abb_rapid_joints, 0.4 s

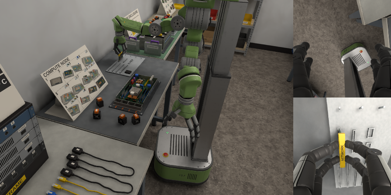R joints 15 26 28 41 137 124 -45, 587 -329 67, -7 1 -100, -97 22 7, 7, tips 18 -12 146, 18 11 146, -18 11 146, -18 -12 146. L joints 86 -15 76 55 68 -157 127, 115 607 180, 0 0 -100, 81 -58 0, 126, tips 18 74 147, 18 -74 147, -18 -74 147, -18 74 147. Torso joints 757. Base. Camera 197 1362 863, 8 -81 -58, -99 -13 4
T_ROB_R: MoveAbsJ [14.6,26.1,28.3,41.5,136.6,124.1,-45.2], vmax, fine, tool0;
T_ROB_R: g_MoveTo 6.8;
T_ROB_R: Set_thumb [18.0,-11.6,145.9];
T_ROB_R: Set_index [18.4,11.2,145.7];
T_ROB_R: Set_middle [-18.4,11.0,146.0];
T_ROB_R: Set_ring [-18.4,-11.7,145.6];
T_ROB_L: MoveAbsJ [85.5,-15.1,75.9,55.3,68.1,-156.9,126.8], vmax, fine, tool0;
T_ROB_L: g_MoveTo 126.1;
T_ROB_L: Set_thumb [18.4,74.0,146.6];
T_ROB_L: Set_index [18.4,-74.1,146.5];
T_ROB_L: Set_middle [-18.4,-74.1,146.5];
T_ROB_L: Set_ring [-18.4,74.1,146.5];
Set_torso [757.0];
Set_base [0.0,0.0,0.0];

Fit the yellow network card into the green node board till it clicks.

T_ROB_R: MoveAbsJ [14.6,25.6,30.9,41.5,134.4,127.6,-47.2], vmax, fine, tool0;
T_ROB_R: g_MoveTo 0.0;
T_ROB_R: Set_thumb [18.0,1.0,140.4];
T_ROB_R: Set_index [18.4,-5.6,137.6];
T_ROB_R: Set_middle [-18.4,-8.0,136.7];
T_ROB_R: Set_ring [-18.4,5.8,138.1];
Set_base [-0.1,0.0,0.0];
